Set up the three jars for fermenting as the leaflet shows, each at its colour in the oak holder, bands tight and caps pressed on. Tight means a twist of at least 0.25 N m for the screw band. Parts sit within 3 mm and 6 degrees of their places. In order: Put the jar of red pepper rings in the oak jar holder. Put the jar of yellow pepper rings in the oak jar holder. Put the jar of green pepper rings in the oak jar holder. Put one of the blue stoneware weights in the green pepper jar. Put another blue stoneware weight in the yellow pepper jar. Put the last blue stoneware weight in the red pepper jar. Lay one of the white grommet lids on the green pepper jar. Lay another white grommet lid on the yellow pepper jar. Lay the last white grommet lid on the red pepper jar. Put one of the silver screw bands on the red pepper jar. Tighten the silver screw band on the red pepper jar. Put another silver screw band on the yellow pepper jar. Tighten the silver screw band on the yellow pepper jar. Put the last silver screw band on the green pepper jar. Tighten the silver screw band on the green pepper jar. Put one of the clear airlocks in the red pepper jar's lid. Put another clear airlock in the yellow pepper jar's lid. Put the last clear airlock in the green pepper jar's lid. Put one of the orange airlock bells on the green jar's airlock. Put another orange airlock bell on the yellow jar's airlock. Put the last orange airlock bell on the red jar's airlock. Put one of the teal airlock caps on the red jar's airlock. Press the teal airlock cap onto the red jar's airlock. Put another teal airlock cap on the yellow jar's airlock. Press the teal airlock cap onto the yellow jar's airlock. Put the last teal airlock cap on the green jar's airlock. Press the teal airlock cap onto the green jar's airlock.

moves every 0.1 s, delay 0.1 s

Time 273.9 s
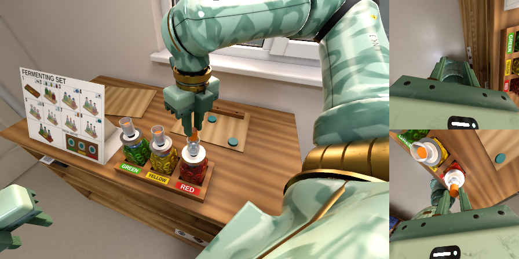C545 R494569319500600500576500565022e563513339 L414590269487598512571501571040e377513209 E460545

R500512499
R500510499
R500508500
R501506500
R501503500
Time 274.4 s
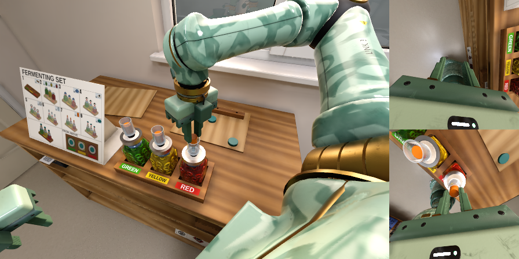C545 R493575319500600500576500565022e563515340 L414590269487598512571501571040e377513209 E460545

hold
hold
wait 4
R500500499500500500538
hold
hold
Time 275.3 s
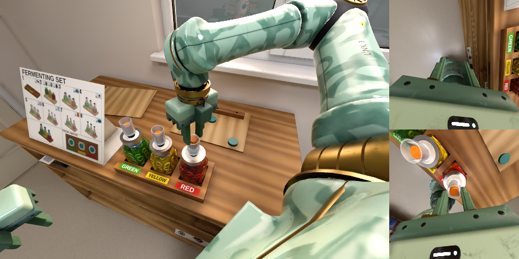C545 R494576319500600500576500565046e563516340 L414590269487598512571501571040e377513209 E460545

hold
hold
R500499500
R503493503
R509483507
